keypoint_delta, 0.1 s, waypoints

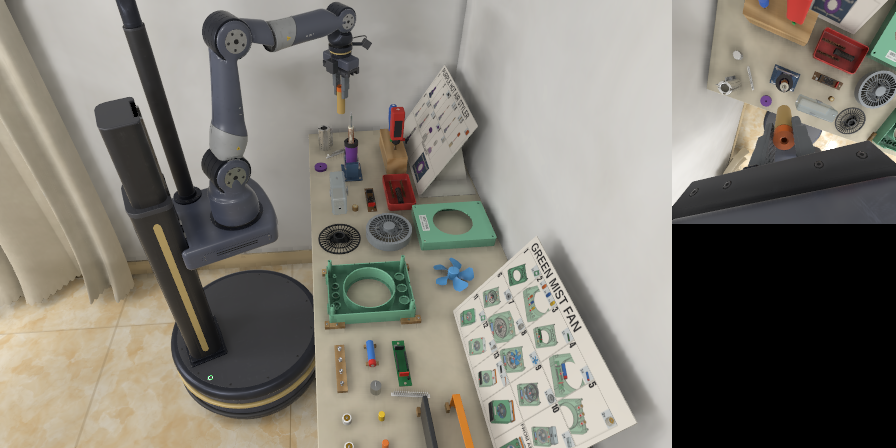R -5 684 1329, -1 100 1, 66 1 -75, 24. Base. Camera 1764, -2 68 73, 100 3 0

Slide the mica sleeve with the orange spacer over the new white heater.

R525480512508500498495499501
